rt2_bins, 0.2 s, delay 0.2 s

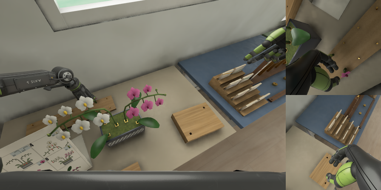R 431 -366 435, -2 55 -83, 44 -74 -50, 25, tips 15 27 124, 23 67 125, 6 67 125, -10 40 66, -21 39 60. L 485 322 110, 58 0 -81, 76 37 54, 16, tips 15 -32 124, 24 -62 126, 6 -62 125, -10 -40 66, -21 -39 60. Base. Head 0 54. Camera 95 0 684, 58 0 -81, 0 -100 0

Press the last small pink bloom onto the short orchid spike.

0 128 128 128 128 128 128 189 128 128 128 128 128 128 128 128 128 128 128 128 128 128 128 128 127 127 128 128 128 212 128 128 128 128 128 128 128 128 128 128 128 128 128 128 128 128 128 128 128 128
